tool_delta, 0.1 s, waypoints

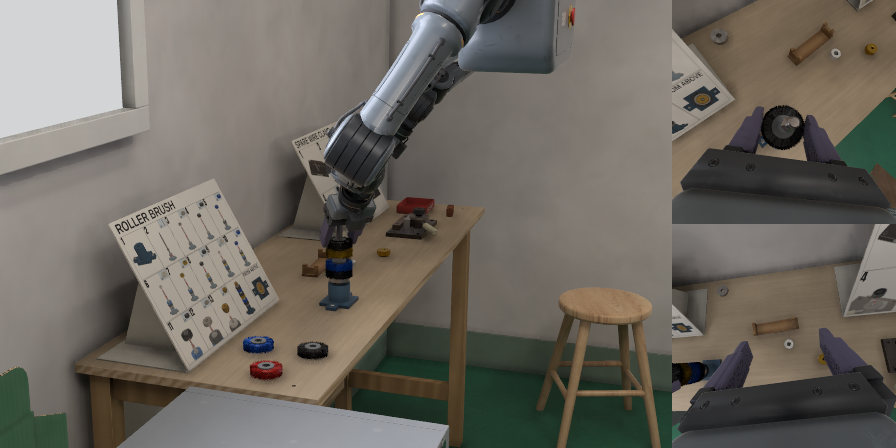R 65 474 2328, -58 80 15, 25 0 97, 94. L 6 563 2053, -24 80 55, 92 0 40, 56. Base. Camera 709, 0 25 97, 100 0 0

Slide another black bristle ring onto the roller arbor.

R500500500501500499499 L500500502500500500490 B500500500
